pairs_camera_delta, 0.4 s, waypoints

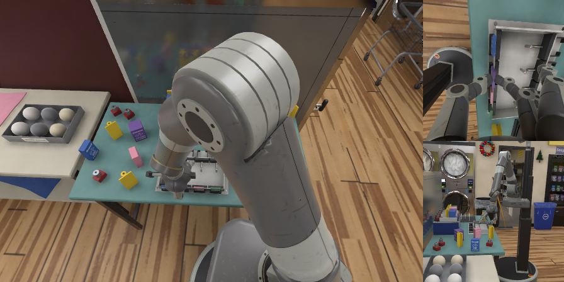R -118 175 815, 0 45 89, 6 -89 45, 0, tips 0 -13 176, 30 99 175, 0 11 178, -30 94 176. Base. Head 15 56. Camera 1704, 0 -56 -83

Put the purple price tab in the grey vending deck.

position x=+0 y=+7 z=+10 rotation rx=+0.1 ry=+0.0 rz=+0.1 grip=+1 thumb thumb_x=+0 thumb_y=+11 thumb_z=-5 index index_x=+0 index_y=+0 index_z=+0 middle middle_x=+0 middle_y=-18 middle_z=-9 ring ring_x=+0 ring_y=+0 ring_z=+0 | base forward=+0 left=+0 turn_left=+0.0
